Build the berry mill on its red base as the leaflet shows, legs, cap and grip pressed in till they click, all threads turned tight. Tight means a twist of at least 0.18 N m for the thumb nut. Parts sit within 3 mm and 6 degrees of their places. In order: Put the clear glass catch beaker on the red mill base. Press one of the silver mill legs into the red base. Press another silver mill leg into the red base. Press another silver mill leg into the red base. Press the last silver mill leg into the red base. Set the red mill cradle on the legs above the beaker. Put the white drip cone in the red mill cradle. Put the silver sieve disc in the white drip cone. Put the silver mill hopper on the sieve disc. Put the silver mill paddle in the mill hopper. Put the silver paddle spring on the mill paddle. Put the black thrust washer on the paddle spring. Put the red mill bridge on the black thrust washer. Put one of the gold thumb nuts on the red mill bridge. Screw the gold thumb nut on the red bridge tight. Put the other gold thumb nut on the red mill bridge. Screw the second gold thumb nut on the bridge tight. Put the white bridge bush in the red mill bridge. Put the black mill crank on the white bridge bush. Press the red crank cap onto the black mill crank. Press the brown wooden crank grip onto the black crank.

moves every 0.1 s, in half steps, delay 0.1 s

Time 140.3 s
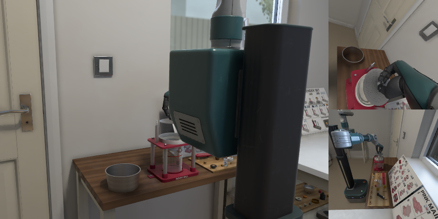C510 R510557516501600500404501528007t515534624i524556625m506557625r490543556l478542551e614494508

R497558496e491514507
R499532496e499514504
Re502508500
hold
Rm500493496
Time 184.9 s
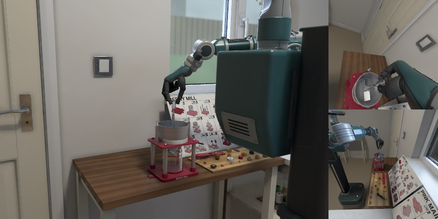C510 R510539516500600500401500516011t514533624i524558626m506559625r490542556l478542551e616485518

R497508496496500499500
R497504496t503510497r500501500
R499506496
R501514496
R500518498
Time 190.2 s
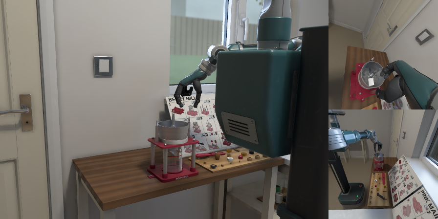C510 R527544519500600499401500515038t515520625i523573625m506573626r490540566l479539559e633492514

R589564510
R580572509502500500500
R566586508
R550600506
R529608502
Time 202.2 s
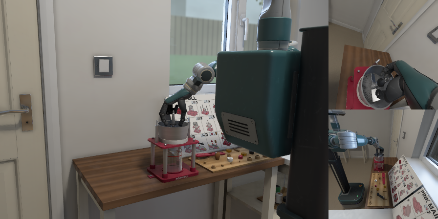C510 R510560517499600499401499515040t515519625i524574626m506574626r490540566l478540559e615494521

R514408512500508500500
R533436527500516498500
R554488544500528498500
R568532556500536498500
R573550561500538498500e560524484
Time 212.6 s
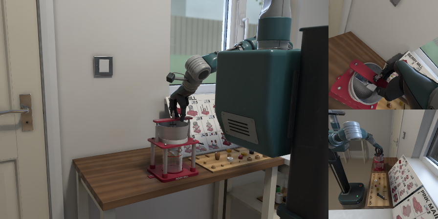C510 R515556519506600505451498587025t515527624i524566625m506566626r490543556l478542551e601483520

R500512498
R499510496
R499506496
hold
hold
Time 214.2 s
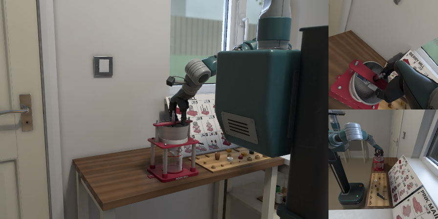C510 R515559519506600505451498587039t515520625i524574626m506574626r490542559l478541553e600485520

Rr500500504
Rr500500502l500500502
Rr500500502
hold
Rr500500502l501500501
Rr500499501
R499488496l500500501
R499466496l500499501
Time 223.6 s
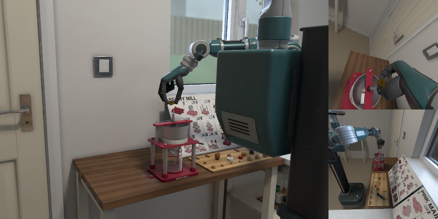C510 R505539515501600500400501495018t515529624i524561626m506562625r490543556l478542551e613487520

R442536453498484502500e438510508
R467564471500490502500
R486566486
R497546492
R499522496
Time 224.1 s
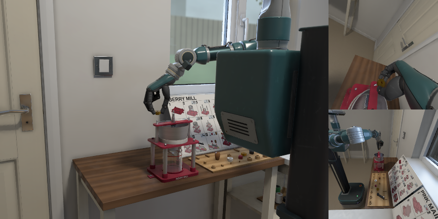C510 R494549507501600500401501484018t515529624i524561626m506562625r490543556l478542551e599490522

hold
hold
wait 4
R500506498496500499500
R498512500491500497500
R498510500
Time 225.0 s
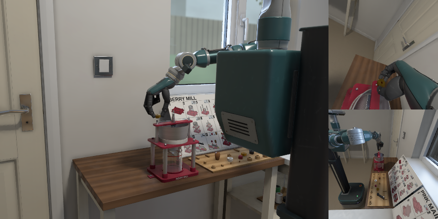C510 R494551507501600498401501485018t515529624i524561626m506562625r490543556l478542551e598491522

hold
R499502494
R499506496500500500500
R499510496
R500508498
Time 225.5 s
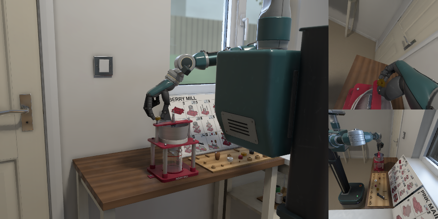C510 R494553507501600496401501485018t515529624i524561626m506562625r490543556l478542551e598493523

hold
hold
R500500498500500500500
hold
hold
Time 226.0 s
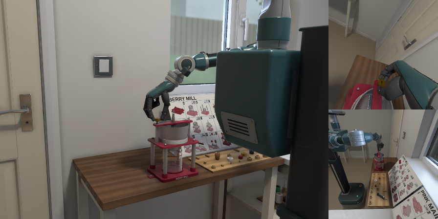C510 R494554507501600496401501485018t515529624i524562626m506562625r490543556l478542551e598494523

hold
R499502496
R499506496
R499508496
R499508496500504500500e498492498
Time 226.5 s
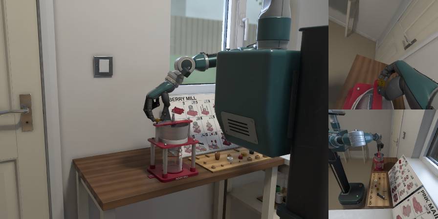C510 R494555507501600496401501485018t515529624i524562626m506562625r490543556l478542551e598494523

R499506496500528500500e498460490
R499502496500552500500
R499500496500568500500
R499502496500574498500e482468489
R499502496500582498500
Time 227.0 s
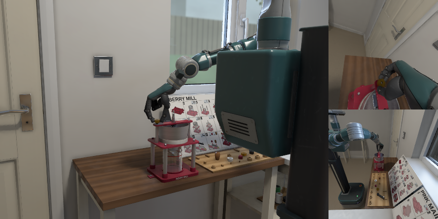C510 R494555507500600496402500521018t514529624i524561626m506562625r490543556l478542551e597485520

R499502496500588500500
R497500496502600500500
R497502496502610498500
R497502494502616498500e392480471
R499502494500618498500
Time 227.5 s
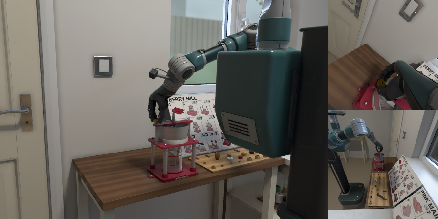C510 R494555507497600498450500587018t514529624i524561626m506562625r490543556l478542551e584480517

R499502496500618498500e395496462
R499502496500618498500
R499502494500618498500
R499502494499612496500e425528472
R499502494499572496500
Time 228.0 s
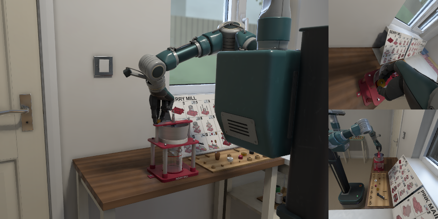C510 R494555508496600503548500588018t514529624i524561625m506562625r490543556l478542551e560480509

R499502494500530498500
hold
hold
hold
R497502494495500497500t502508498i499495499m500497499
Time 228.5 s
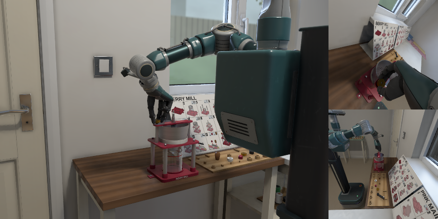C510 R494555507497600504566499575018t514529624i524561626m506562625r490543556l478542551e554482506

R495502493493492493500t499500500i500499500m500499500
R495502493495456493500t500499500i500501500m500501500
R497502494497414496500t500498500i500501500m500501500
R499500494498388500500t500497500i500501499m500502499e571476529
R501498494500382502500t500497500i500502499m500502499
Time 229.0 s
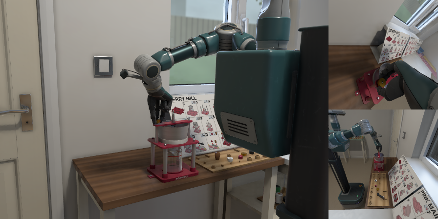C510 R494556507501600501533499594022t514528624i524564626m505565626r490543556l478542551e557481508

R501498496500382502500t501495500i499507499m500506500r500498504l500499503e595490536
R501498496500382500500t501497500i499508499m501506500
R502498498500382500500i499505500r500498507l501498506e609514535
R504500497500384502500i500501500m501501500r500500504l500499504
R502498500500396502500m500499500r500500504l500500502e588520520
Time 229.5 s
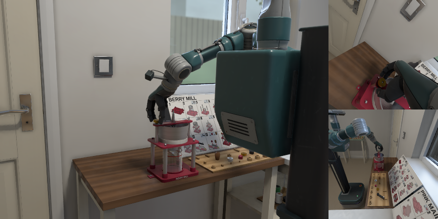C510 R494556507501600500436501577034t515523624i523572625m506572625r490541561l479540555e580479516

R502498500500408502500r500500502l500500502e567512512
R500498500500418500500r500500502
R500500500498422500500r500500502
R498500502498426502500l500500502
R498498502498426502500r500499501e520580523
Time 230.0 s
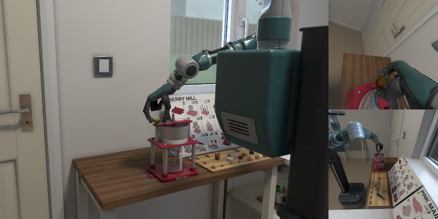C510 R495556507502600500401501511033t515523624i524571625m506571625r490541565l478539558e596484520

R500498500500422500500r500499501l501500501e508616527
R500500500500418500500e489628522
R500502502500410500500e463624512
R500502500500398500500
R500502498500388500500
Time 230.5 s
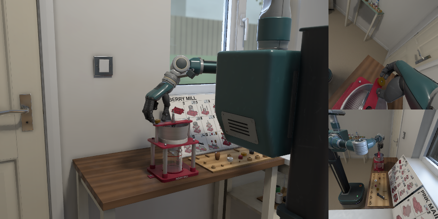C510 R495556507501600500418501443033t515523624i524571625m506570625r490540566l479539559e595509525

R497498496500382502500
R497500494500398500500
R497500494500440500500
hold
R502498500
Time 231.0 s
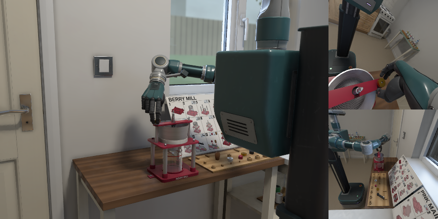C510 R494556507500600499481499402033t515523624i524571625m506570625r490540566l479539559e575517522

hold
hold
hold
hold
hold
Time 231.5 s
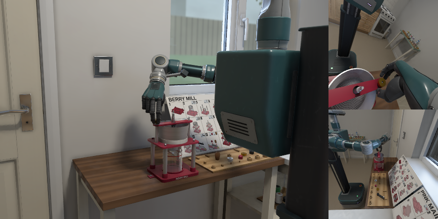C510 R494555507500600499481500402033t515523624i524571625m506570625r490540566l479539559e575517522

R497500496502500498500t500504500i500497500m500496500
R495500497504506497500t500510500i500491500m500490500
R495500495504542497500t500511500i500489500m500490500e536490508
R499498496502584500500t501502500i500499500m500499500
R506498497500608502500t501506498i499501499m500501499r500500498l500500498
R504498497500612502500t502511496i499499498m500498497r500500497e595480513
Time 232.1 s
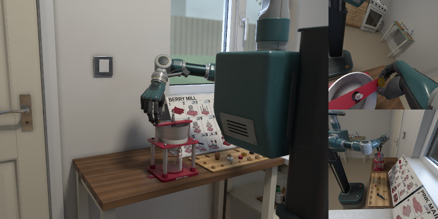C510 R494556507502600501454502411020t514529625i524564626m506563626r490540566l479539559e581515523

R501498496500604502500i499496498m500494497l500500497e574458504
R499498494500596502500t502510497i499492499m500491497r500500497
R499498494501590504500r500500497l501501498e536442496
R499496494500586502500l501501498
R499498494500584502500i499494498r500500497l501501498e503440493
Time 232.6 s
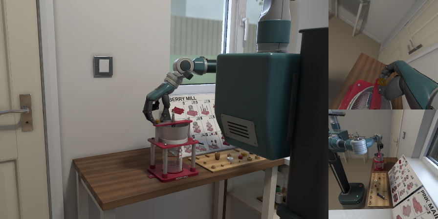C510 R495556507502600501402502479019t515531623i524565625m507565625r490540562l479540556e598505525

R497498496500586500500t501511497l500500498
R497498496500588500500
R497498494500594500500r500501497l500500498
R497498494502602500500e425476490
R495498497502610500500
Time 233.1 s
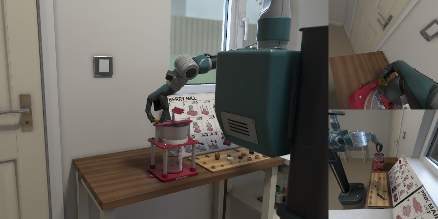C510 R495556507501600500414501552019t515531624i524564625m507565625r490540559l479540553e593495523

R493498497502614500500i499495499r499501499l500501499e395480476
R495498497500614498500
R495498497500614498500
R497498496499614496500r500502499e403492461
R497500496499612496500e409464448
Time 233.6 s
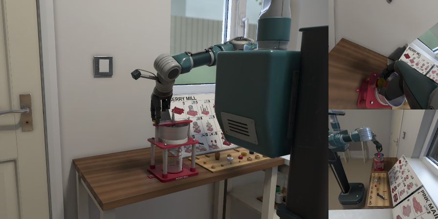C510 R494556507499600500494500600019t514530624i523564625m507565625r490542557l478541551e569492518

R497498494501596496500e425456447
R497498494502558498500
hold
hold
hold
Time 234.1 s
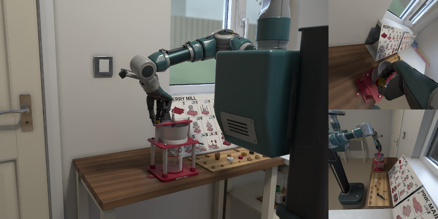C510 R493555507500600501555499584019t514531624i523565625m507565625r490543556l478541551e555486509

Rt502507498i500497499m499495498
R499498496t500501500i500499500m500499500
Rt500499500i500501500m500501500
Rt500498500i500501500m501501500
Rt500498500i500502500m500502500
Rt500497500i500502500m500502500
Rt500496500i499504500m500504500
Rt500497500
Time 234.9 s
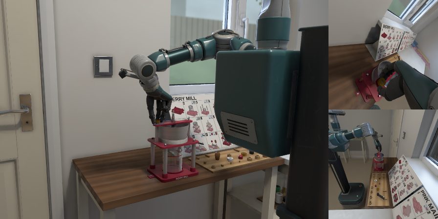C510 R493555507501600501555499584025t514529624i524568625m507568626r490543556l478541551e555486509

Rt500497500i500501500m500501500r500498502l500499502
Rr500499504l501497503
R500500498500484500500t501498501r500498507l500498505
R502500498500444500500l500500504e534482513
R502498498500408500500i500501500r500500504l500500503
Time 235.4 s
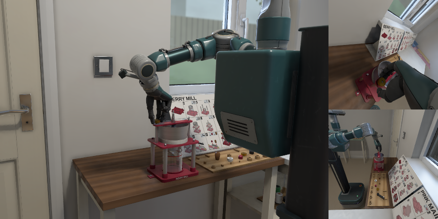C510 R493555507501600501552499585031t514524624i524570625m507570626r490541560l479539554e555486509

R504498497500390502500r500500502
R504498497500388502500r500500502l500500502e591492534
R502498498500388502500l500500502
R502498498500388500500r500500502e604508532
R502500498500388500500r500499501l501500501
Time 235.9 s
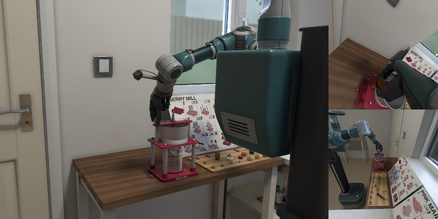C510 R494555507501600501466500594032t515524625i524571625m507570626r490541565l478539558e574483516

R502500498500392500500e595526523
R502500498498402502500e575514512
R500498500498412502500
R498498500498418502500
R498500500498422500500
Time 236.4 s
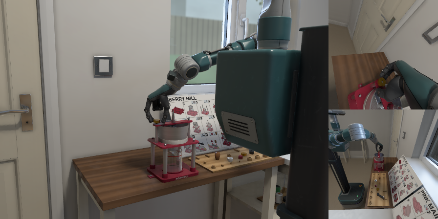C510 R495556507501600501405501533032t515524625i524571625m507570626r490540566l479539559e594486521

R498498500498424500500e517560516
R498498500500422500500e503598520
R500500500500416500500e489622518
R500502502500410500500e463614510
R498502500500400500500
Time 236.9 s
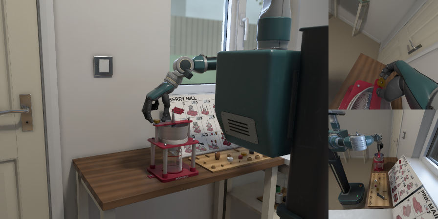C510 R494556507502600501406502465032t515524625i524571625m507570626r490540566l479539559e597504525

R495500497500392500500
R495500495500388500500
R495500495500396498500e398504480
R497500496500434498500
hold
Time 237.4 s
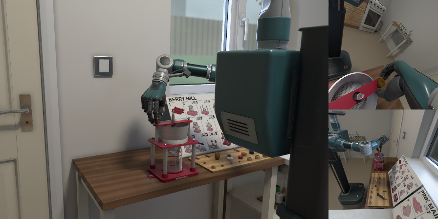C510 R494556507501600500470500405032t515524625i524571625m507570626r490540566l479539559e577516523

R502500500502496500500
hold
Rt500502500i500499500m500499500
Rt500506500i500494500m500493500
R499498496t500506500i500489500m500494500
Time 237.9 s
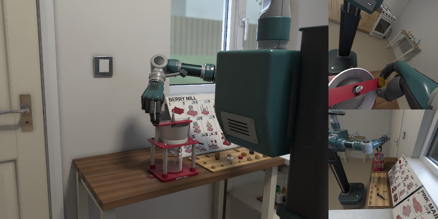C510 R494556507501600500481500402032t515524625i524571625m507570626r490540566l479539559e574515522

Rt500506500i500495500m500494500
Rt500505500i500499500m500499500
Rt501505499i499497499m500497499
Rt501510497i499494498m500494497r500501498l500500498
Rt502514495i499491497m499491496r500500497
Rl501500497
R500498498502528500500t501515495i499491497r500500497
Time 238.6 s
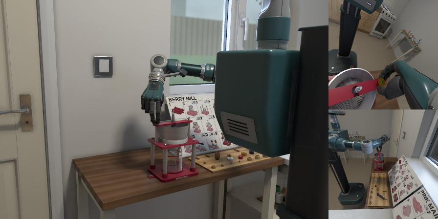C510 R494556507501600500481501402019t515530625i524564625m507564625r490541564l479539558e574515522

R502498498502570500500i499491498r500500497l501501498e567496516
R504498497502600502500m500494498l500500498
R504498497500610502500r500500497l500500498
R502498498500608502500e584466507
R501498496498600502500t504514496m500492497r500501497l500501498e565448502
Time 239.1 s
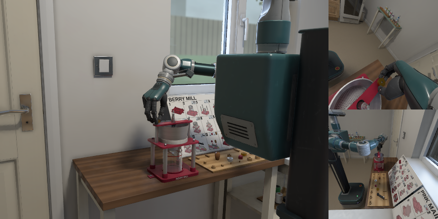C510 R494556507502600501430502429018t513531624i525563626m506564625r490540560l479540555e589514525

R501498496500592502500
R499498494500586502500
R499498494500582500500t505514496i498491497r499501498l500501498e507442493
R497498494500582500500
R497498494502586500500e474450492
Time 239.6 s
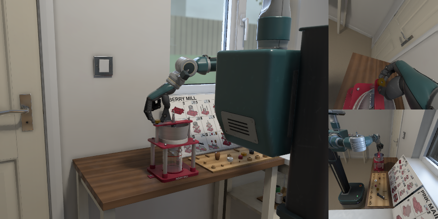C510 R495556507501600500400501501018t513531624i525563626m506564625r490541557l479541552e599500524

R497498494502590500500r500502499
R497498496502598500500
R495498497502606500500e413480486
R493498495502612500500
R493498495502614498500e390484473
